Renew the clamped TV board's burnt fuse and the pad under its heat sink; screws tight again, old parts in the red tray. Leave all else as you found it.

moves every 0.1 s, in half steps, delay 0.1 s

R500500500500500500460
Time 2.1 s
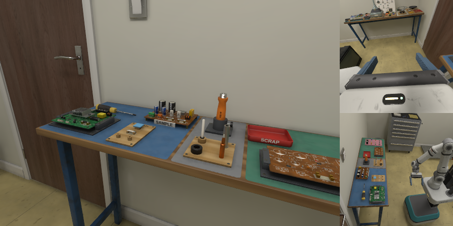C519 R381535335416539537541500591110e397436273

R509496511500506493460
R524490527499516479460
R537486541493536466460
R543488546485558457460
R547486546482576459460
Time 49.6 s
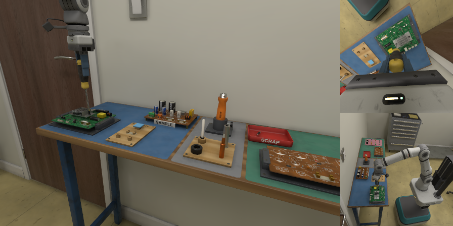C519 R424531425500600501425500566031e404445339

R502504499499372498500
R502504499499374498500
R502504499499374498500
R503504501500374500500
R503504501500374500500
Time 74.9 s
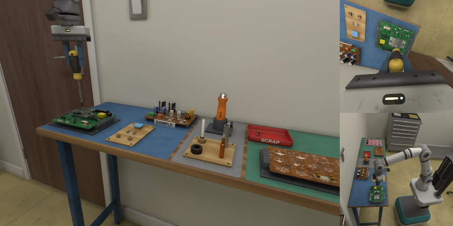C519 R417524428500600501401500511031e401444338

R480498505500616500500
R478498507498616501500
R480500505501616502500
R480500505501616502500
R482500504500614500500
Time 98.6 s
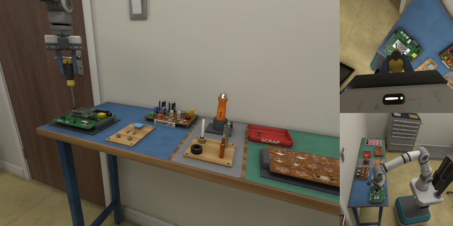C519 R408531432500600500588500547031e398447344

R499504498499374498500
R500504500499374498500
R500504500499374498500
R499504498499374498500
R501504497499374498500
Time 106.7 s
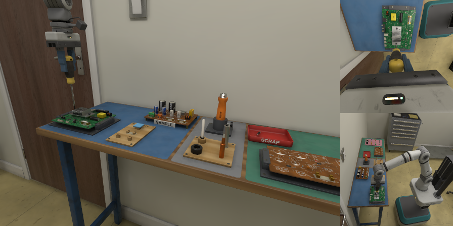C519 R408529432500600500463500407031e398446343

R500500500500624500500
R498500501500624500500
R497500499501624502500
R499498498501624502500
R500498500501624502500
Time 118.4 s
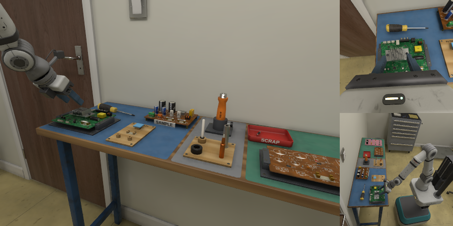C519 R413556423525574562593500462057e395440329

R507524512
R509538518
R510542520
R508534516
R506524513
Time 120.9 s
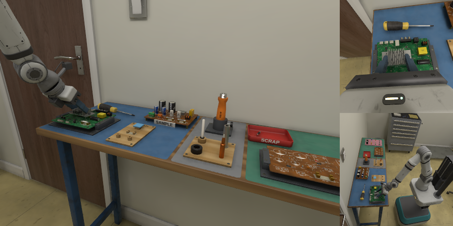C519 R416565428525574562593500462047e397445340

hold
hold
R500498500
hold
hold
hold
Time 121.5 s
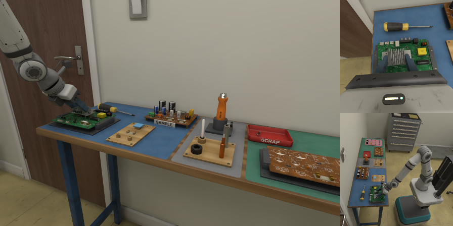C519 R416564428525574562593500462047e397444339

R500484500502500499500
R503468498
R518456484502502499500
R539454471502504499500
R559458454496502500500
R569464445489500502500
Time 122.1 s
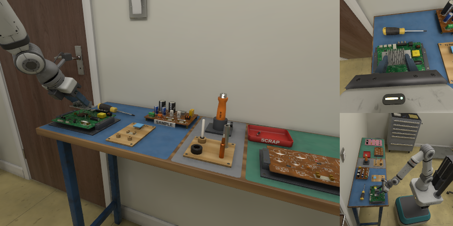C519 R420557425526573562592500461047e397441331

R573472440488496503500
R568480443490494504500
R552488458495494503500
R535496473498496504500
R524502482
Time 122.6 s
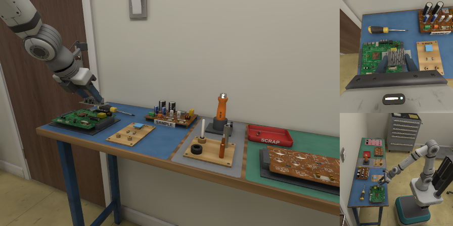C519 R436550412522578558593500464047e402437318

R523502483501498502500
R520502483503498501500
R520502483504498500500e506498491
R524504478503496501500
R545510470504496500500
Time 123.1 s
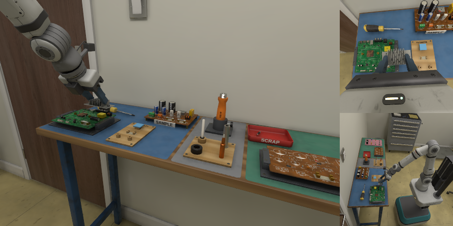C519 R441550407519579559594502466047e402438314

R561524457506496499500
R566524452508498495500
R572530448509502492500
R570536449506506491500
R561536455501508494500
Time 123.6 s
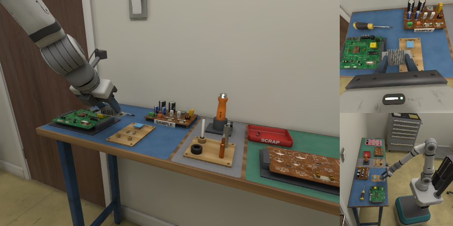C519 R455555397520574564595502468047e410437316

R544530465499508498500
R527526479497506499500
R513516490497504499500
hold
hold
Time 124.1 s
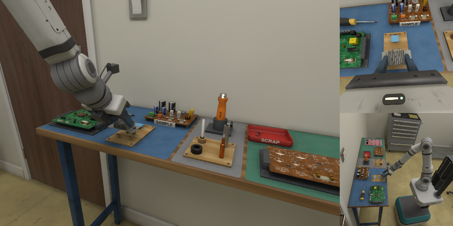C519 R466563389525574562593500463047e417440319

hold
hold
R497510499
R494520499501500502500
R494526499
R499522498
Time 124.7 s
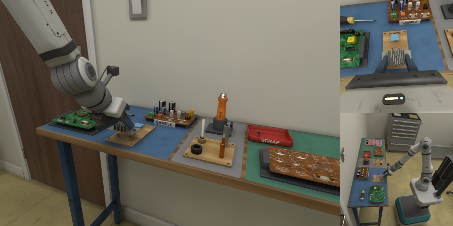C519 R465565389525574562593500463047e418440320

R499518498
R500514500
R500512500
R500508500
hold
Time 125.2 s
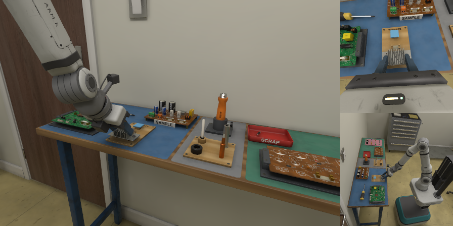C519 R465569389525574562593500463047e422442324

hold
R500504500498500501511
hold
hold
hold
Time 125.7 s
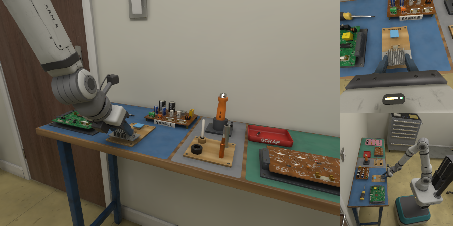C519 R465570389525574562593500463052e422442324

hold
hold
R500496500
R500476500
R494456501502500499492
R472454508501496502500
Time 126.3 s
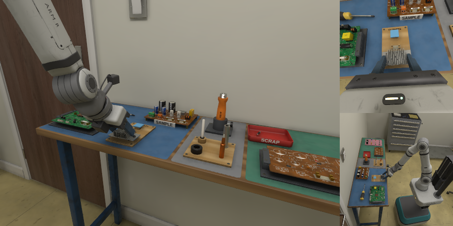C519 R465569389525574562593500463058e421442323

R445468518499492506500
R422486525490492511492
R410498526482494516500
R415502527480496513500
R428502528480500505500
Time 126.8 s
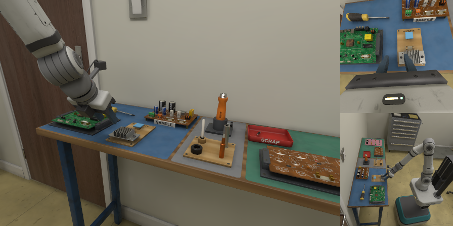C519 R450562394517579559594504467042e410438318

R443502529486502500500
R454500531492504495500
R459502528494504494500
R464502525496502493500
R473502521500502496500
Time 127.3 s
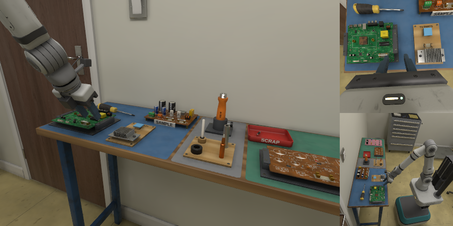C519 R436562401519585549594500465042e404438321

R479500520504502495500
R482500521506502494500e493502511
R481500519506502494500
R480500524504502495500
R473506533508504495500
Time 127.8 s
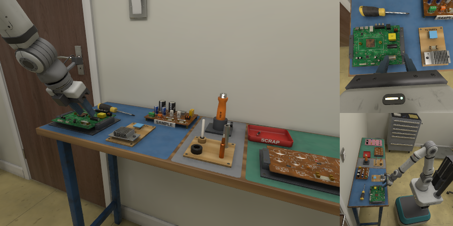C519 R431561406524584550593495463042e401438323

R464494548517506494500
R452494567525504494500
R442498581527500497500
R447500573523498502500
R462502552514496503500
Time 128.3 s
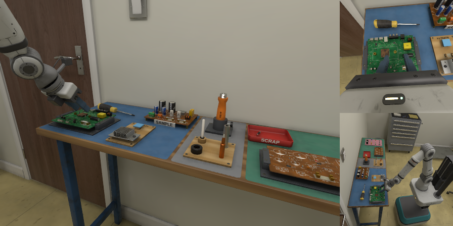C519 R421562420529574561592497460042e398441333

R479504530
hold
R497500502
hold
hold
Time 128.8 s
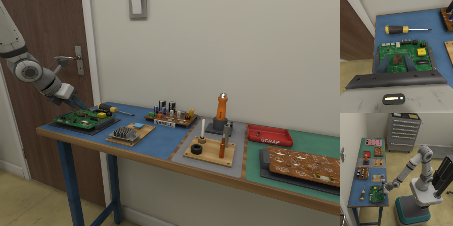C519 R415562428527571565592500462042e396444338

R505518508
R511534514500498500500
R510540515
R504528507
R500514500
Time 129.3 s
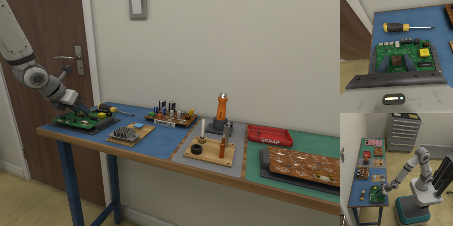C519 R417568430526571566593500462042e397447343

hold
hold
R500498500500500500497
hold
hold
R500500500500500500497
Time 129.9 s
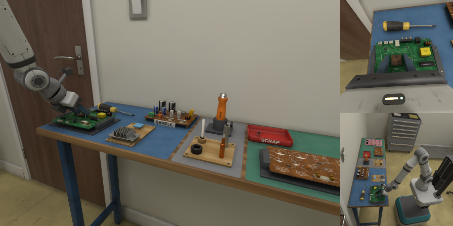C519 R417570430526571566593500462039e397448345

hold
R500500500500500500497
hold
R500498500500500500497
hold
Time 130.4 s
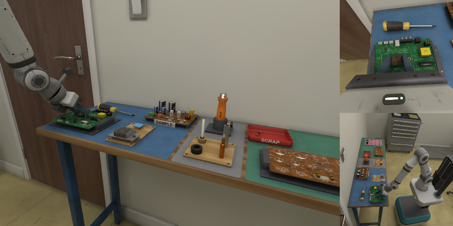C519 R417570430526571566593500462033e397448345

R500500500500500500497
hold
R500500500
hold
R500500500500500500497
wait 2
R500482500
R503462498503500501500
R526446489506506499500
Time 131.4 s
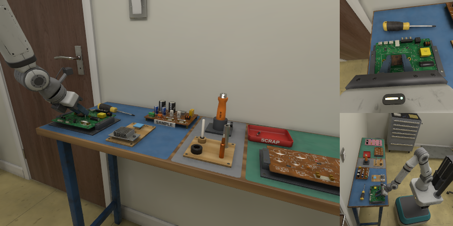C519 R417569430526571565593500463029e397447344

R552444477507510500500
R584446462506516501500
R605450449503520501500
R618454443501522502500
R618458443499520503500
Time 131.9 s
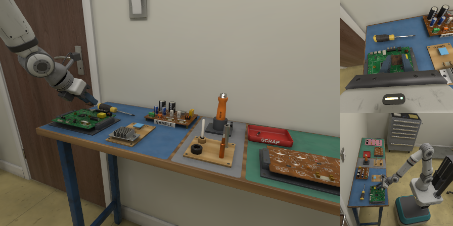C519 R432555423533568566588502453029e401441330

R619460442498520504500
R618460440496518505500
R618460440496516505500
R620458439496516505500
R619462442494516506500
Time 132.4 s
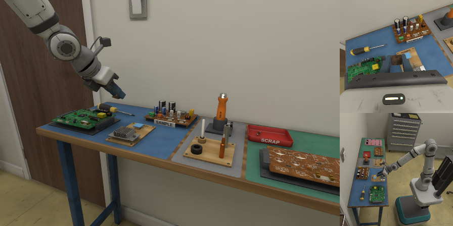C519 R462544408540571559580505440029e406437317

R623466447494514506500
R627478454494510506500
R630488459494508506500
R632498470493506507500
R633506479493504507500
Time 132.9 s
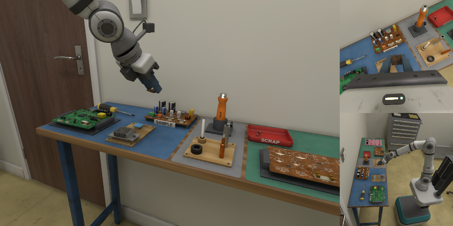C519 R493537395541575551573507432029e414438314

R633518490493502507500
R630526497493498507500
R627530503493494507500
R628530505494494506500
R629532507495492503500
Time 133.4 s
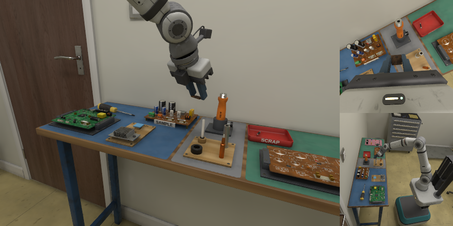C519 R526541393535582546573507432029e437448323

R629532507496492500500
R629530507497492499500
R629530507500494496500
R630532508502496492500
R628534509503498486500
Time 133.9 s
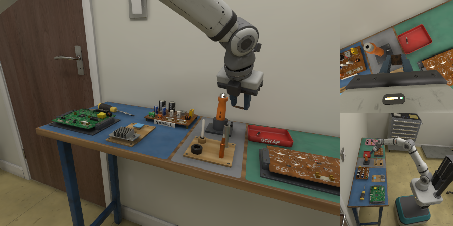C519 R560549394531584545577506436029e463470329

R618538509505502485500
R599542507506502487500
R563542506504502491500
R528538504
R505520504
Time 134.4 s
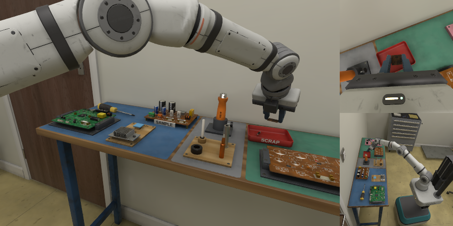C519 R586560395538580547577501437029e479498332

hold
hold
hold
hold
R504520502
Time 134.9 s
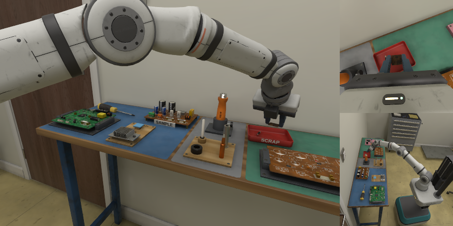C519 R587563395539579547577500436029e480499333

R508538505
R508552505
R504546502
R502534499
R502524499
